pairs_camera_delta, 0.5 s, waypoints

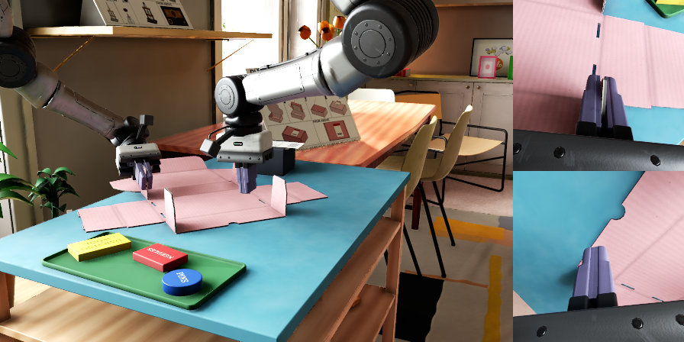R -17 27 960, 6 97 25, -91 -5 41, 0. L -248 20 1122, 38 62 -68, -91 10 -41, 2. Base. Camera 341, 0 -97 -25

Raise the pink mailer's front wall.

R: position x=+82 y=+16 z=+30 rotation rx=-0.7 ry=+38.2 rz=+12.2 | L: position x=+0 y=+0 z=+0 grip=-2 | base forward=+0 left=+0 turn_left=+0.0
